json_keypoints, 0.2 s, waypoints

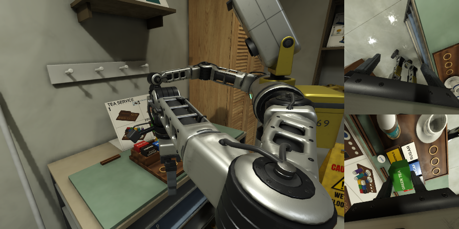R 534 -107 198, -1 0 -100, -84 54 1, 47. L 321 294 198, 0 0 -100, 44 -90 0, 110. Base. Camera 169 664 501, 33 -89 -31, -94 -33 -4
{"right": {"points": [534.9, -107.2, 318.1, 561.9, -124.9, 197.8, 505.5, -88.8, 198.5]}, "left": {"points": [320.2, 294.3, 317.8, 349.4, 236.1, 198.1, 292.0, 352.2, 197.6]}, "base": [0.0, 0.0, 0.000]}

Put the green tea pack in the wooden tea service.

{"right": {"points": [558.6, -78.5, 286.8, 587.9, -92.4, 166.8, 529.4, -64.5, 166.7]}, "left": {"points": [320.4, 294.8, 317.8, 349.0, 235.6, 198.2, 292.3, 352.6, 197.4]}}
